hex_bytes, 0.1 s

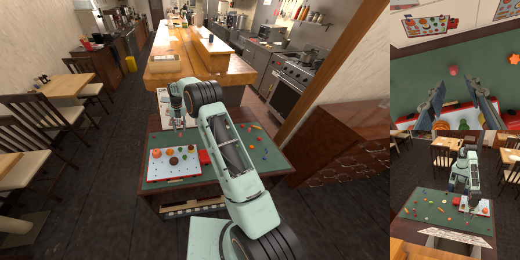R -101 608 612, 1 100 -1, 99 -1 17, 43. Base. Camera 706, 0 71 70, 100 0 0

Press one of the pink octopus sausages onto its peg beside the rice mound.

81B7FD85480A7FA81AAFF800800800
